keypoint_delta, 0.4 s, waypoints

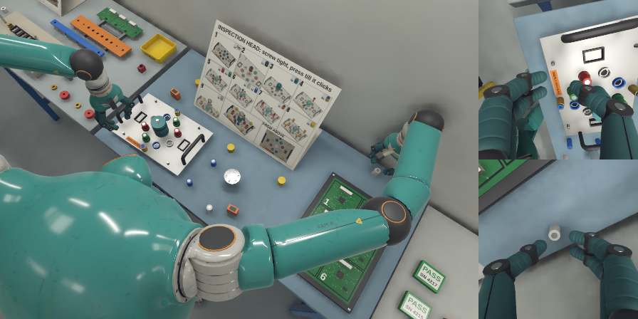R 461 842 388, 0 100 0, -44 0 90, 29, tips 0 -24 145, 12 22 147, -12 23 147. L -349 795 509, 0 100 -1, 76 1 65, 30, tips 0 24 145, 12 -23 146, -12 -23 146. Base. Camera 897, 2 90 43, 100 -2 0

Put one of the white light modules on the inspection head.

R496505494502499501506500493t500501500i500501500m500500500 L500500500503501503497501497t500500500i500500500m500500500 B500500500
